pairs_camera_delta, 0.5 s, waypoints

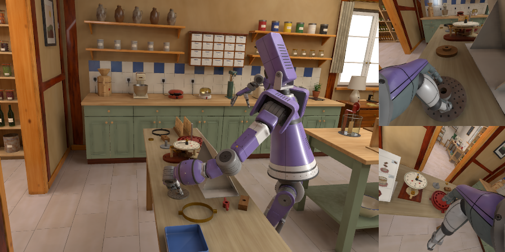R 360 -142 2040, -5 96 28, -97 -11 23, 96, tips 15 -12 123, 21 106 124, 4 106 125, -13 107 122. L -61 344 1545, 39 77 50, 53 26 -81, 37, tips 15 -11 125, 15 -82 125, 6 -44 74, -10 -41 66. Base. Camera 779, 5 -96 -27

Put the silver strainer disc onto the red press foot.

R: position x=+0 y=+0 z=+0 thumb thumb_x=+0 thumb_y=+0 thumb_z=+0 index index_x=+0 index_y=+0 index_z=+0 middle middle_x=+0 middle_y=+0 middle_z=+0 ring ring_x=+0 ring_y=+0 ring_z=+0 | L: position x=+0 y=+1 z=+0 rotation rx=-0.1 ry=-0.1 rz=+0.1 grip=-8 thumb thumb_x=+0 thumb_y=-6 thumb_z=+0 index index_x=+0 index_y=+7 index_z=+0 middle middle_x=-1 middle_y=+0 middle_z=+0 ring ring_x=+0 ring_y=+0 ring_z=+0 | base forward=+0 left=+0 turn_left=+0.0
